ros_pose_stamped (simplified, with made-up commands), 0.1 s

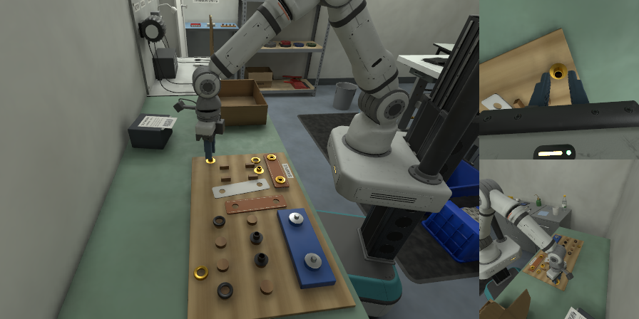R 579 194 44, 0 0 -100, 0 -100 0, 26. Camera 396 825 501, 11 -80 -60, -99 -16 3
pose: {position: {x: 0.5793, y: 0.1942, z: 0.0441}, orientation: {x: -1.000, y: 0.000, z: 0.002, w: 0.000}}
gripper: {position: 0.0262}

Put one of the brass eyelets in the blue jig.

pose: {position: {x: 0.5787, y: 0.1955, z: 0.0338}, orientation: {x: -1.000, y: 0.000, z: 0.002, w: 0.000}}
